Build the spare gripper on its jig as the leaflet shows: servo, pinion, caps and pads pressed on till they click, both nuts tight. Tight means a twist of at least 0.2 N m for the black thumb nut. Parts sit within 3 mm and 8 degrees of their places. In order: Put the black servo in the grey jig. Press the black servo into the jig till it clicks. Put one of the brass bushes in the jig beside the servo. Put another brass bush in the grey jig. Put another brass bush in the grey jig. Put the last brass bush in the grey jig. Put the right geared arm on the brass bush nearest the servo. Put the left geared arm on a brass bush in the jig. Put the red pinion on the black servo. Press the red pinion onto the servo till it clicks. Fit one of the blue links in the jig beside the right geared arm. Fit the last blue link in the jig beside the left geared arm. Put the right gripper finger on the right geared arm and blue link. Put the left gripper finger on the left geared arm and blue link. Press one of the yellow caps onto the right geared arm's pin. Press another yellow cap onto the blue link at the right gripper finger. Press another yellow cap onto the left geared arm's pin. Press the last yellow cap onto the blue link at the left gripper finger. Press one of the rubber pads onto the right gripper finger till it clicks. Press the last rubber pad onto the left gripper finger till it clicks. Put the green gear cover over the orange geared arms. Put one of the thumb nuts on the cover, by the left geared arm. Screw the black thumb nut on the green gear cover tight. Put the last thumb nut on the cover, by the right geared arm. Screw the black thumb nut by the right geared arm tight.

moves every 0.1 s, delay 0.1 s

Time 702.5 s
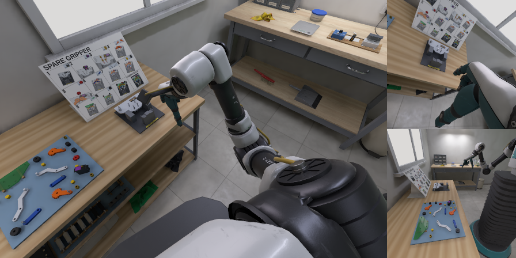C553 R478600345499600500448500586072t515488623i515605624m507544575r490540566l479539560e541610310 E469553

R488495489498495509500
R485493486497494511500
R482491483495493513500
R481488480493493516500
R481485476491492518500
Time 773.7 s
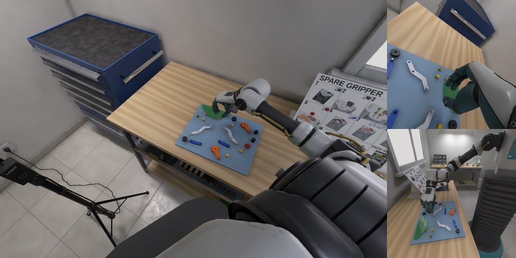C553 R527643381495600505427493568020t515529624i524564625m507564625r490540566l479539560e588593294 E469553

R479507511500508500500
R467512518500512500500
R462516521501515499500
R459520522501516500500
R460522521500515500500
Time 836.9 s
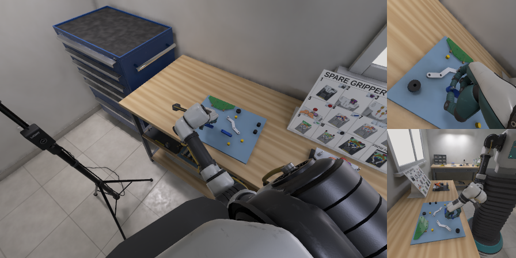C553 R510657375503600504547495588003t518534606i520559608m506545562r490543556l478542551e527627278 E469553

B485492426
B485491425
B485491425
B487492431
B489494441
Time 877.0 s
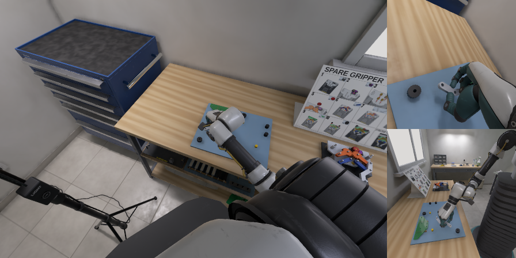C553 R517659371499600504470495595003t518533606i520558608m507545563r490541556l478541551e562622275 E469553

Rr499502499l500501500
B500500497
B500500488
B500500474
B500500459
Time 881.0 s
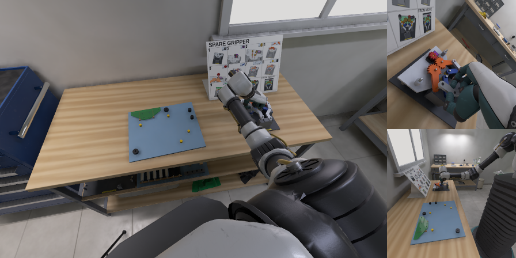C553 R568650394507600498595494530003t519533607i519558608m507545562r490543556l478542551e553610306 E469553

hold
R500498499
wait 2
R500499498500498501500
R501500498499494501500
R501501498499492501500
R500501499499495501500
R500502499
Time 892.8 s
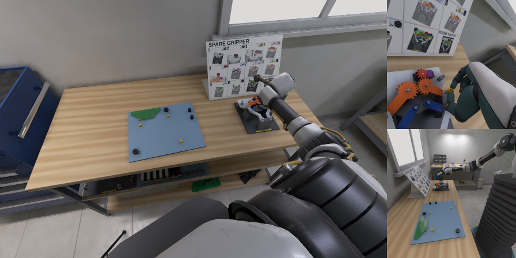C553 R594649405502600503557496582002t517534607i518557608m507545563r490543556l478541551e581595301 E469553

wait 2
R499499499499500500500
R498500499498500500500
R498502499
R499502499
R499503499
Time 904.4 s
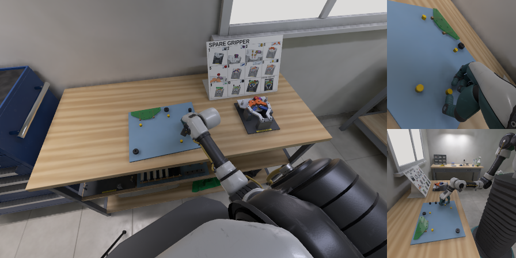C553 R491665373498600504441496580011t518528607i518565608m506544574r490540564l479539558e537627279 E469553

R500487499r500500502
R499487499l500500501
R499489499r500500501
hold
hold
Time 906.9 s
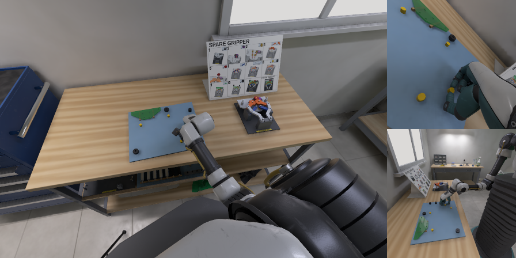C553 R491668372498600504463495593003t518533607i518559608m506544574r490540566l479539560e531628274 E469553

Rt500499499i500498499
Rt500502498i500497497m500500498r500500498l500501498
R500498499t501505497i501495496m501500497r500500497l501500497
R500494499i501496497l501500497
R499490499t501506498i501494498m500500497r500500497l501501497
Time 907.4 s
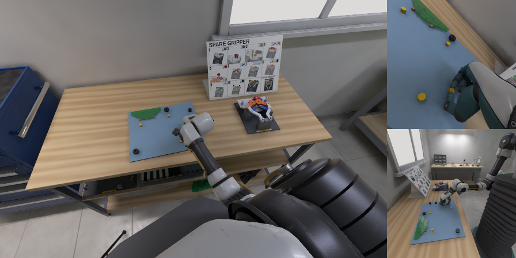C553 R491668372498600504463496593002t518534606i519557607m507544571r490540563l479539557e531628274 E469553

R499487500t500506498m500500497r500500497l501501497
R499486500m500500497
R500490499i501494497m500500497r500500497l500500498
hold
R500498499t501506497m500500497r500501497l500500498
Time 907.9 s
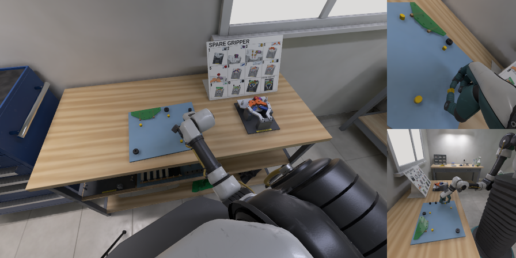C553 R491663372498600504463495593002t517534606i519557608m506544567r490540559l479540554e531628275 E469553

hold
Rm500500497l500501499
R506497502500502499500
R518493506500505499500m500501498r500501499l500501499
R533488510500509500500
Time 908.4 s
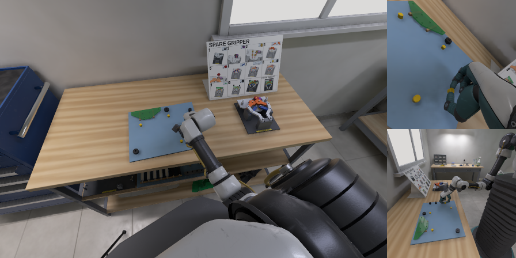C553 R494662374499600504466496594002t518534606i519557608m506544563r490541557l478541552e533628276 E469553

R545485514500512500500
R552483516500515500500r499501499l500501500
R553482517500515500500
R553482517500515500500
R553483517500515500500
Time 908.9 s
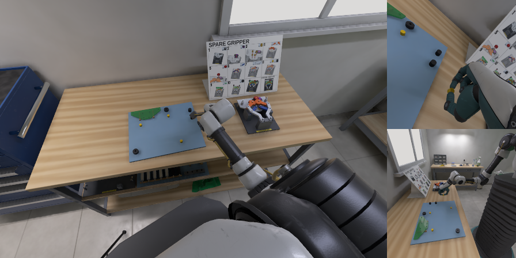C553 R517655381499600504486496599002t518534606i519557608m506545563r490542556l478542551e550624282 E469553

R553484517500516499500
R554485517500516499500
R554486517500515499500
R554487517500515500500
R554487518500516500500
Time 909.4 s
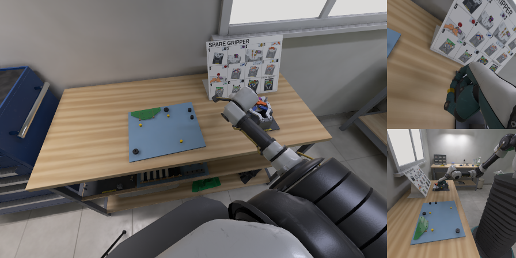C553 R544649389501600504513496599002t518534606i519557608m506545563r490542556l478542551e573611289 E469553

R555488517500516500500
R555492517500515499500
R555497518500515499500
R554501518500516499500
R554502518501516499500
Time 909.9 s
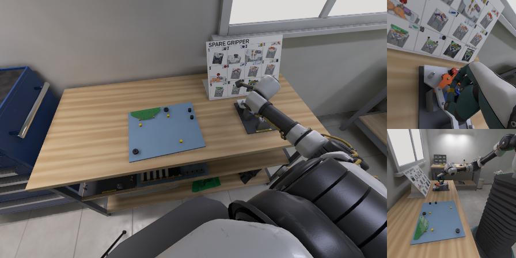C553 R575646400502600503542496591002t518534606i519557608m506545563r490542556l478542551e585595297 E469553

R549505515501515499500
R540508512500511500500
R525508507500507500500
R511504503
hold
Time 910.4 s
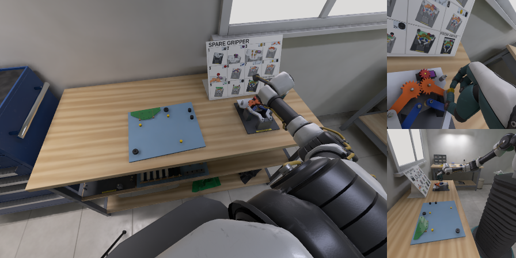C553 R593649405502600503557497582002t518534606i519557608m506545563r490542556l478542551e581595301 E469553

hold
hold
hold
R499500499500501499500
R499501499
R499502499
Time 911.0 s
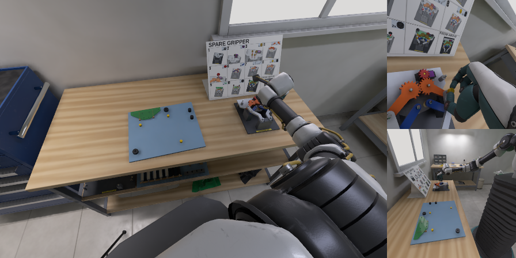C553 R593649405503600503557496582002t518534606i519557608m506545563r490542556l478542551e580596302 E469553

R499502499
R499503499
R499502499
hold
hold
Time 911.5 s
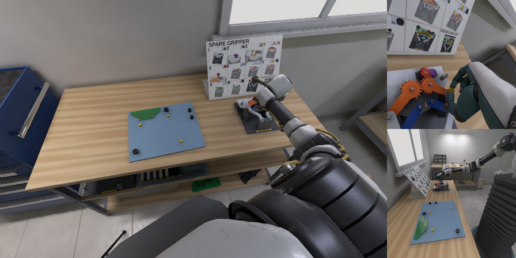C553 R593652405503600503558496581002t518534606i519557608m506545563r490542556l478542551e579597302 E469553

hold
Rt502510495i501491494m500500501
R499499499t503514493i503487492
Rt503514492
R499501499t502515492i503486492
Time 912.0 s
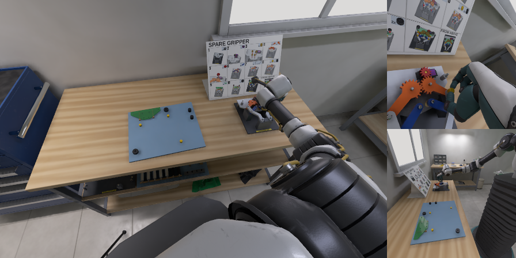C553 R593652405503600503558496581002t518534606i518557608m506545563r490542556l478542551e579597302 E469553

R499502499m500500499r500501500
R499504499
R499505499500500500500
R499507498
R499508498
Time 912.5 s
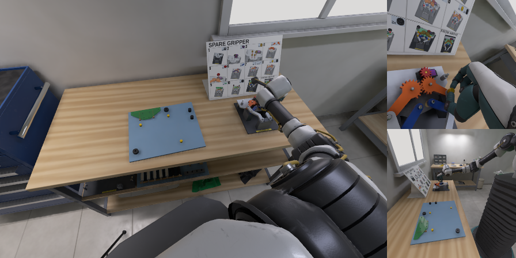C553 R593652406503600504557495582002t517534606i518557608m507545562r490543556l478542551e578598303 E469553

hold
R499506499
hold
hold
hold
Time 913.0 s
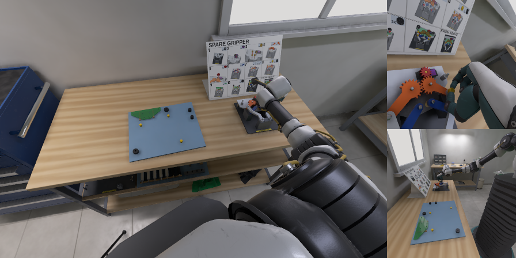C553 R593653406503600504557495582002t517534606i518557608m507545562r490543556l478542551e578598303 E469553

R498501498
R498496497
R498496497
Rt502512495i502489494
R498496498t501504498i501496498
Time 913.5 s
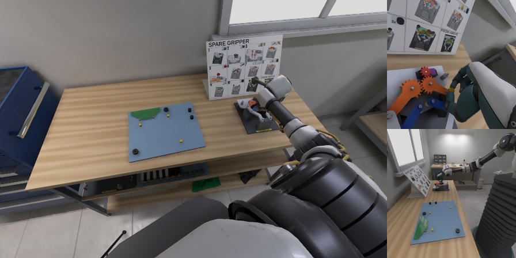C553 R593652405503600503558496582002t517534606i518557608m507545562r490543556l478542551e579597301 E469553

R499495498t500499500i500501500
Rt500496500i500503499
R500495499t500495500i500505499
R499490499t500493500i499508499m500499505r500498503l501498503
R497484498500499500500t500498500i499506500m500498507r500499503l500499503
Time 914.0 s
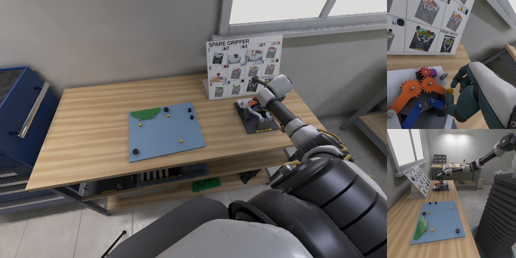C553 R593651405503600503558495582008t517530606i518561608m507545563r490543556l478542551e580597301 E469553

R487485494500494500500i499503500m500498508r500498506l500499504
R474488488500488500500m500500506r500500504l500499502
R460493482500482500500m500501505r500500504l500500502
R451495478500477500500r500500502l501498503
R446497476500475501500r500500502
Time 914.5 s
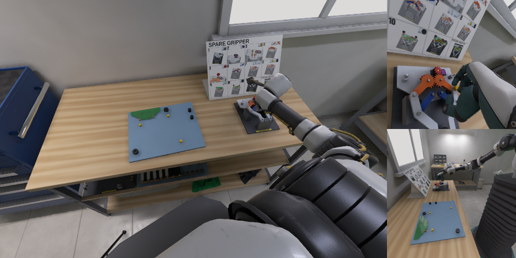C553 R581646400503600504541495591011t518528606i517566608m507544573r490541563l478540556e587592297 E469553

R445498476500475501500r500500502l501499503
R445501476499475501500r500500502
R445504476499475500500r500499501
R444505477500474501500r500499501
R445506477500475501500
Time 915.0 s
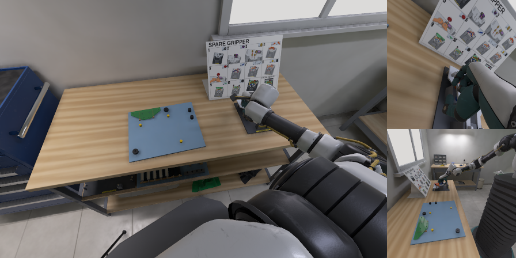C553 R551647387501600505494495600011t518529606i517566608m507544574r490540566l479539559e591594289 E469553

R445507477500475501500
R446507477500475500500
R446508477500475500500
R445509477500475500500
R445510477499475500500
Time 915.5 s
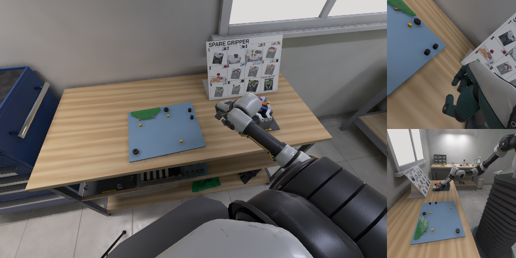C553 R523652376498600505453495588011t518529606i517566608m507544574r490540566l479539560e577610284 E469553

R446510477499475500500
R447510477500475501500
R447511477500475501500
R448512478500475500500
R448511478500476500500
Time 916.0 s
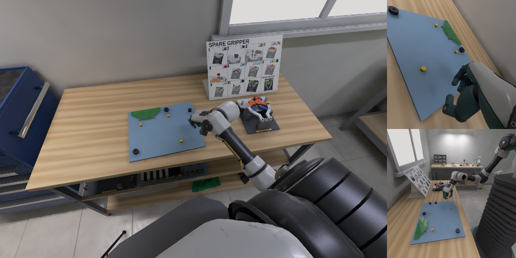C553 R499657365497600503422495563011t518529606i517566608m507544574r490540566l479539560e558622280 E469553

R455509481500480500500
R465507485500484500500
R481504491500491500500
R493501496
hold
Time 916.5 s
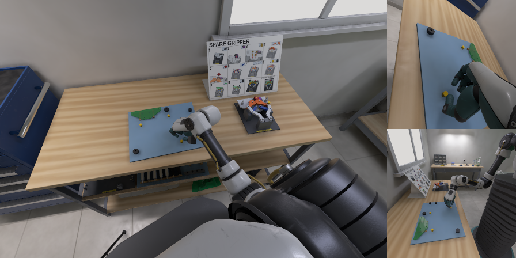C553 R482661358496600502408496539011t518529606i517566608m507544574r490540566l479539560e539627278 E469553

hold
R500498500500500500500
R500502499
R500508499
R500512499
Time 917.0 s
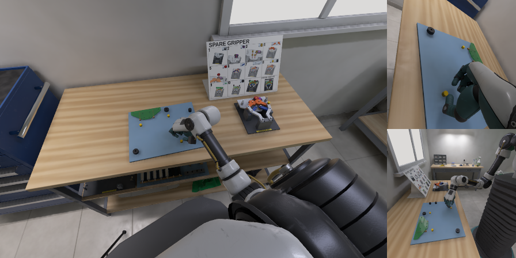C553 R482663358496600502408496539011t518529606i517566608m507544574r490540566l479539560e538627278 E469553

R499511500
R499508499
R499505499
R500503499t500505500i501495500
hold
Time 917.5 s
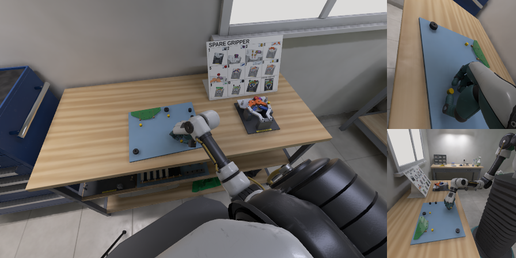C553 R482667358496600502408496539011t518529606i517565608m507544574r490540566l479539560e538627277 E469553

R500500499i501495500
Ri500495500
Rt500501500i500495500
Ri499500500
Rt500500499i500499499r500500499
Rt501502498i501497498m500500497r500500497l500501498
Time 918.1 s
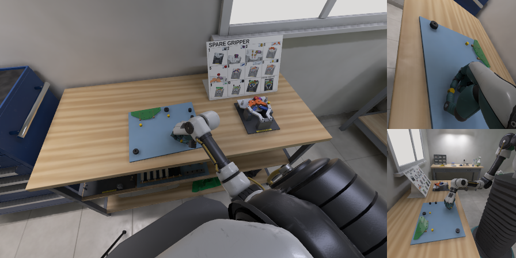C553 R482668358496600502408496539003t517533607i518558608m507544574r490540566l479539560e538627277 E469553

R499497500t501504497i501494497l501500497
R499493500m500500497r500500497l501500497
R499488500t500505498i501494498m500500497r500500497l501501497
R500485499m500500497r500500497l501500498
R500487499t500505498m500500497r500500497l500500498
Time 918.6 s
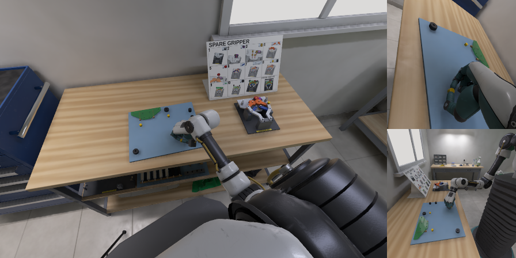C553 R482665358496600502408495539001t518534606i519557608m507544570r490540562l479540555e538627278 E469553

Rt500506498i501494497m500500497r500500497l500500498
hold
Rm500500497r500501498l500501498
hold
R501498500m500500497r500501498l500501498
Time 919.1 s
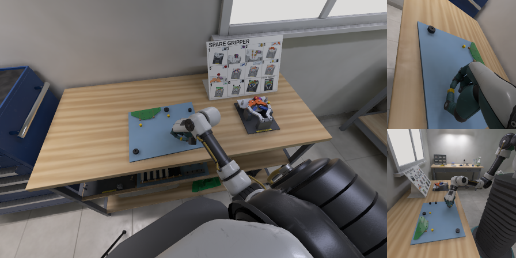C553 R482663358496600502408496540001t518534606i519557608m507544565r490541558l479540553e539627278 E469553

R511495504500506500500
R525492508500513500500
R539488513500521500500m500501499r499502499l500501500
R548486515500526500500
R552485517500528500500
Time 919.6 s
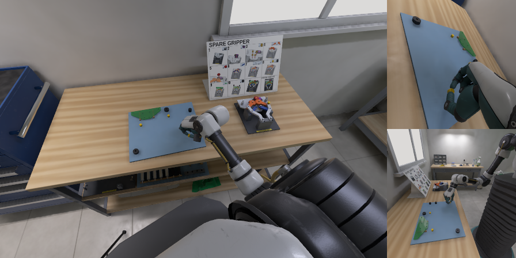C553 R494660363496600503418496558002t518534606i519557608m507545563r490542556l478542551e548625278 E469553

R552486517500528500500
R552486518500528500500
R552486518500529500500
R551487518500529499500
R552487518500529499500
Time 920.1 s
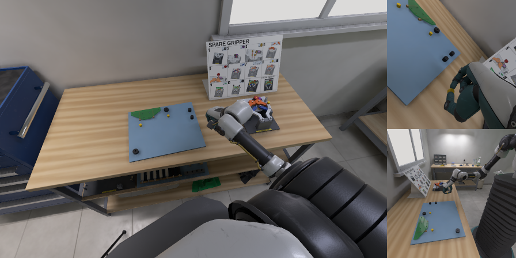C553 R521653372497600504456496590002t518534606i519557608m507545562r490543556l478542551e572615280 E469553

R552488518500529499500
R553489518500529500500
R553490518500529500500
R553490518500529499500
R552490518500529499500
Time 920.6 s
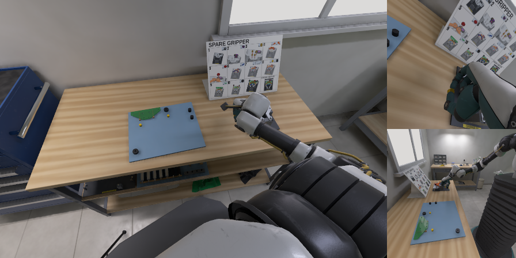C553 R550648382500600504509496599002t518534606i519557608m507545562r490543556l478542551e591595286 E469553

R553491518500529499500
R553494519500529500500
R553497519500529500500
R554500519500529499500
R551502518500528499500
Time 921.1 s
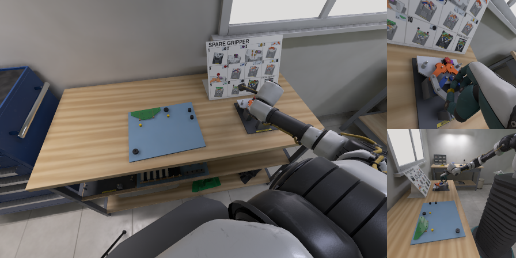C553 R578646391502600503557496582002t518534606i519557608m507545562r490543556l478542551e592590293 E469553

R543507514500524499500
R532509510500518499500
R517507505500510499500
hold
hold
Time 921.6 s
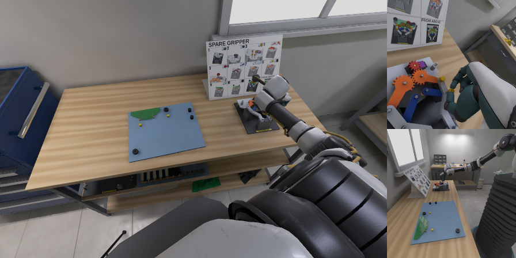C553 R593649396503600502576496564002t518534606i519557608m507545562r490543556l478542551e584596297 E469553

hold
R499499499
R499500499
R500501499
R500502499
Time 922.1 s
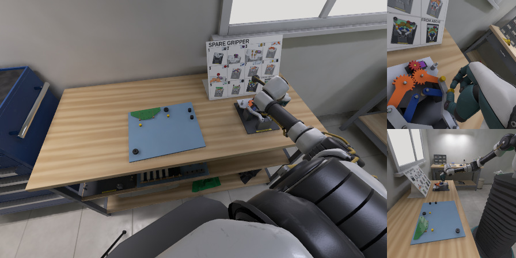C553 R593650396503600502576496565002t518534606i519557608m507545562r490543556l478542551e583596297 E469553

R500503499
R499503500
R499503499
R499502499
hold
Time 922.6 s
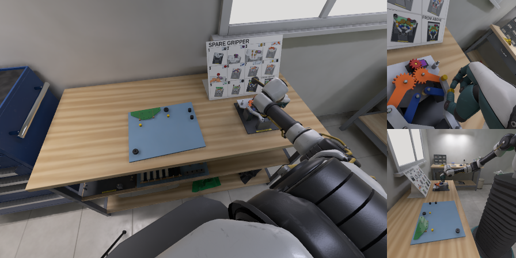C553 R593652396503600503576496565002t518534606i519557608m507545562r490543556l478542551e582597297 E469553

R499499499500501500500
hold
hold
Ri502492495m500500501
R499500499t501511495i503488492
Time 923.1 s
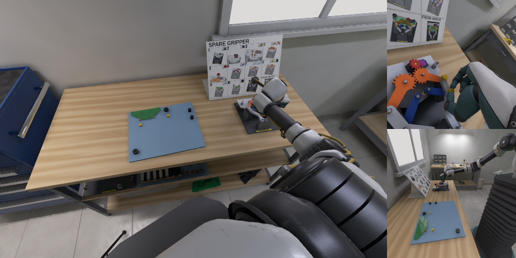C553 R593652396503600503577496564002t518534606i519557608m507545562r490543556l478542551e582598298 E469553

Rt501513493i503486491
R499501499t501514493i503485491
R499503499
R499504499
R499506499
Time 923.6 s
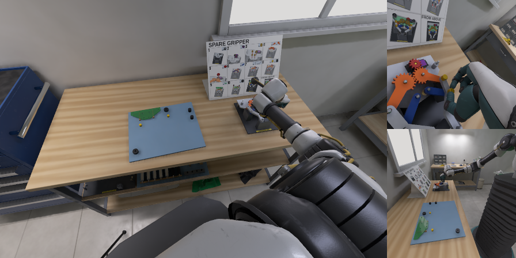C553 R593652397504600503577495564002t518534606i519557608m507545563r490543556l478542551e582598298 E469553

R499507499
R499508499
hold
hold
hold
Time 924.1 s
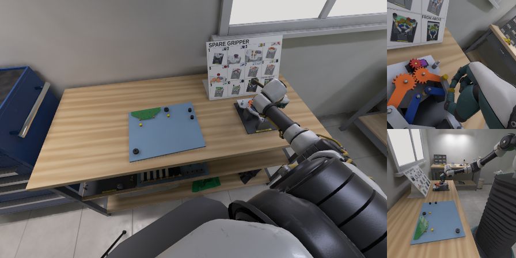C553 R593652397504600503577495564002t518534606i520557608m507545563r490543556l478542551e581599299 E469553

R499501498
R499496498t501511496i501488494
R499494499t500504499i500496498
R499494499t500499500i500501500
Rt500496500i501503499
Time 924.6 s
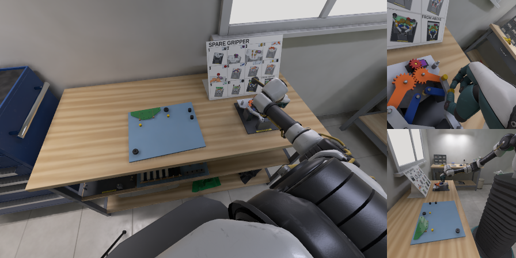C553 R593651396503600502577496564002t518534606i519557608m507545563r490543556l478542551e582597297 E469553

R499495498t500494500i500505499
R499490499t500494501i499508499m500499505r500499502l501498503
R497485500t500498500i499505500m500498507r500498506l500499503
R486485500500498500500m500498508r500499504l500498505
R473490499500497500500i499500501m500500506l500499503
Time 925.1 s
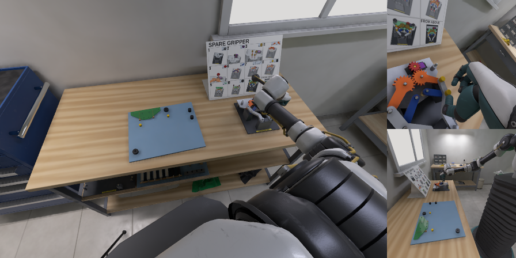C553 R592648396503600503577496564011t518528607i518565607m507543569r490541560l478541554e584596298 E469553

R456494499500495500500t500501500r500500502
R447496499500495500500l501500502
R441497500500494500500r500500502
R442498500500494500500m499500501r500500502
R442500500500494500500r500500502l500500502
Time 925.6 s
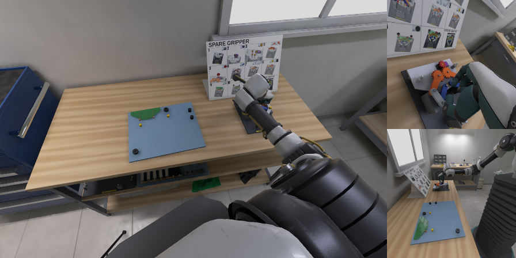C553 R569646396503600503571496571011t518529607i517565608m507544573r490541563l478540558e573605298 E469553

R443502499500494500500m500500501r500500502
R443504499500494500500
R442505499500494500500r500499501
R442506499500494500500
R443506499500494500500r500499501
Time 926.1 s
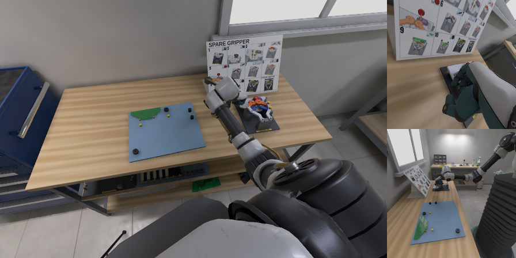C553 R537648397503600503562496578010t518529607i517565608m506543574r490540566l478539559e543617299 E469553

R444506499500494500500
R443507499501494500500
R444508499501494500500
R443508499500494501500
R444508499500494501500
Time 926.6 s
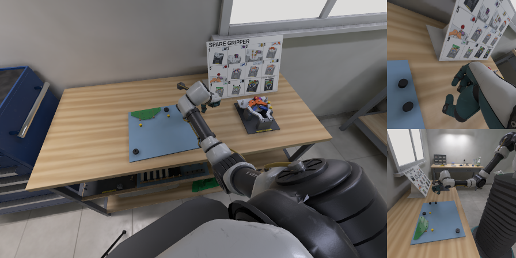C553 R512652397503600504555495584010t518529607i517565608m506544574r490540566l478539559e524618299 E469553

R443509499500494500500
R444510499501494500500
R443509499501494500500
R444509498500494501500
R446509498500494501500
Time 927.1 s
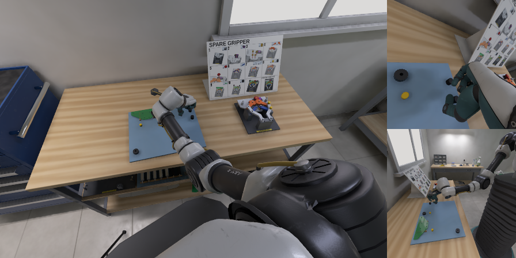C553 R483658397503600504545495589010t518529607i517565608m506544574r490540566l478539559e504613299 E469553

R453508499500495500500
R464506499501496500500
R480502499
R493500498
hold
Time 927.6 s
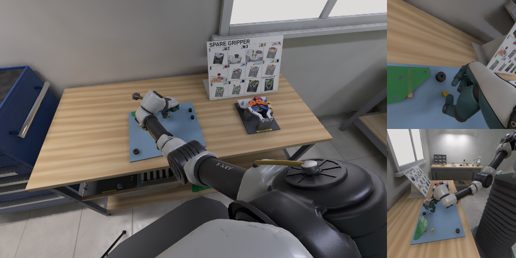C553 R465662397502600504539495592010t518529607i517565608m506544574r490540566l478539559e493605302 E469553

hold
hold
R499505499
R499511499
R500512499
